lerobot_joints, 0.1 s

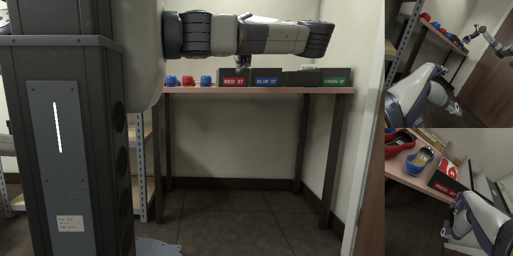R joints 91 79 -71 109 71 -82 44, 528 -424 880, 0 0 -100, 97 -26 0, 20, tips 17 23 107, 17 71 107, 6 44 74, -10 40 66, -22 39 60. L joints -35 48 -13 116 144 -48 -56, 237 123 626, -29 -93 -24, -87 36 -34, 96, tips 15 12 123, 21 -106 124, 4 -106 125, -13 -107 122, -28 -104 102. Torso joints 463. Base. Camera -513 -217 854, 98 0 -21, 0 -100 0
{"right_j1.pos": 91.1, "right_j2.pos": 78.7, "right_j3.pos": -71.3, "right_j4.pos": 109.4, "right_j5.pos": 70.6, "right_j6.pos": -82.1, "right_j7.pos": 44.3, "right_grip.pos": 21, "right_thumb_x.pos": 16.7, "right_thumb_y.pos": 22.5, "right_thumb_z.pos": 106.7, "right_index_x.pos": 16.7, "right_index_y.pos": 71.5, "right_index_z.pos": 107.5, "right_middle_x.pos": 5.8, "right_middle_y.pos": 43.5, "right_middle_z.pos": 74.0, "right_ring_x.pos": -9.8, "right_ring_y.pos": 39.9, "right_ring_z.pos": 66.3, "right_little_x.pos": -21.5, "right_little_y.pos": 39.1, "right_little_z.pos": 59.7, "left_j1.pos": -35.2, "left_j2.pos": 48.4, "left_j3.pos": -12.5, "left_j4.pos": 115.9, "left_j5.pos": 143.7, "left_j6.pos": -48.4, "left_j7.pos": -56.3, "left_grip.pos": 100, "left_thumb_x.pos": 15.1, "left_thumb_y.pos": 12.0, "left_thumb_z.pos": 123.1, "left_index_x.pos": 21.1, "left_index_y.pos": -105.7, "left_index_z.pos": 124.2, "left_middle_x.pos": 4.0, "left_middle_y.pos": -106.2, "left_middle_z.pos": 125.3, "left_ring_x.pos": -12.5, "left_ring_y.pos": -106.9, "left_ring_z.pos": 121.5, "left_little_x.pos": -28.1, "left_little_y.pos": -104.4, "left_little_z.pos": 102.2, "t1.pos": 462.9, "forward.pos": 0.0, "left.pos": 0.0, "turn_left.pos": 0.0}

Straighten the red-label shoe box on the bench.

{"right_j1.pos": 91.2, "right_j2.pos": 78.7, "right_j3.pos": -71.3, "right_j4.pos": 109.5, "right_j5.pos": 70.6, "right_j6.pos": -82.1, "right_j7.pos": 44.3, "right_grip.pos": 21, "right_thumb_x.pos": 16.7, "right_thumb_y.pos": 22.1, "right_thumb_z.pos": 105.9, "right_index_x.pos": 16.5, "right_index_y.pos": 71.6, "right_index_z.pos": 107.5, "right_middle_x.pos": 5.8, "right_middle_y.pos": 43.5, "right_middle_z.pos": 74.1, "right_ring_x.pos": -9.8, "right_ring_y.pos": 40.0, "right_ring_z.pos": 66.3, "right_little_x.pos": -21.1, "right_little_y.pos": 39.0, "right_little_z.pos": 58.9, "left_j1.pos": -35.2, "left_j2.pos": 48.3, "left_j3.pos": -12.5, "left_j4.pos": 115.9, "left_j5.pos": 143.7, "left_j6.pos": -48.5, "left_j7.pos": -56.3, "left_grip.pos": 100, "left_thumb_x.pos": 15.0, "left_thumb_y.pos": 12.0, "left_thumb_z.pos": 123.1, "left_index_x.pos": 21.1, "left_index_y.pos": -105.6, "left_index_z.pos": 124.2, "left_middle_x.pos": 4.0, "left_middle_y.pos": -106.2, "left_middle_z.pos": 125.3, "left_ring_x.pos": -12.5, "left_ring_y.pos": -106.9, "left_ring_z.pos": 121.5, "left_little_x.pos": -28.1, "left_little_y.pos": -104.4, "left_little_z.pos": 102.2, "t1.pos": 462.9, "forward.pos": 4.9, "left.pos": -1.3, "turn_left.pos": 0.6}
